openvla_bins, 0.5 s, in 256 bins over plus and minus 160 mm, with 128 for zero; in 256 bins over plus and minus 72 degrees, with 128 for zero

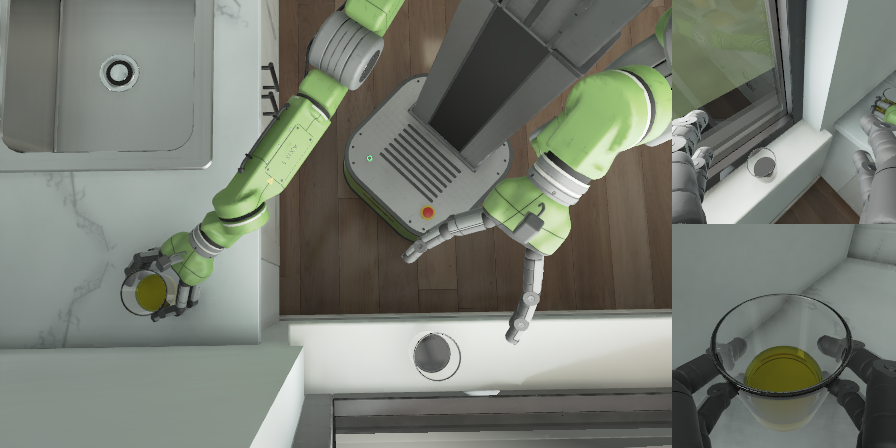R -334 127 965, -71 61 35, -62 -78 9, 62, tips 19 -40 146, 18 37 146, -18 39 146, -18 -42 146. L 155 75 642, -50 75 43, -77 -61 17, 126, tips 18 74 147, 18 -74 147, -18 -74 147, -18 74 147. Camera 1016, 1 -12 -99

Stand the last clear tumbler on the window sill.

171 126 92 128 127 121 95 128 128 128 128 128 128 128 128 128 128 128 128 128 128 128 128 128 128 255 128 128 128 128 128 128 128 128 128 128 128 128
